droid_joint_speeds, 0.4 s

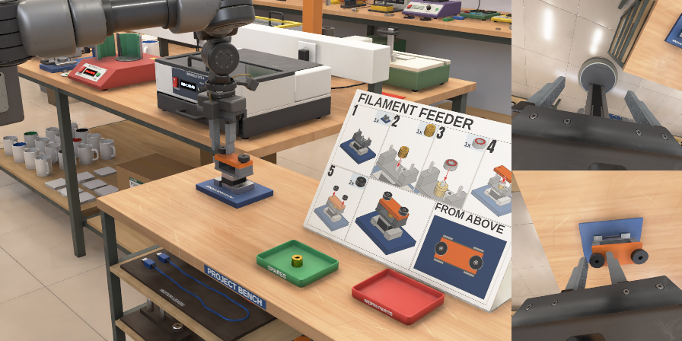R joints 95 26 -110 86 -72 5 148, 573 -230 104, 0 0 -100, 4 -100 0, 34. L joints 127 18 -96 129 -71 31 -156, 373 105 333, 0 0 -100, 0 -100 0, 110. Torso joints 791. Base. Camera -421 -1260 596, 68 64 -36, 68 -73 -1

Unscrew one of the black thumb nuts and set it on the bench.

[0.00, 0.00, 0.00, 0.00, 0.00, 0.00, 0.00, 1.00, 0.00, 0.00, 0.00, 0.00, 0.00, 0.00, 0.00, 0.00, 0.000, 0.000, 0.000, 0.000]
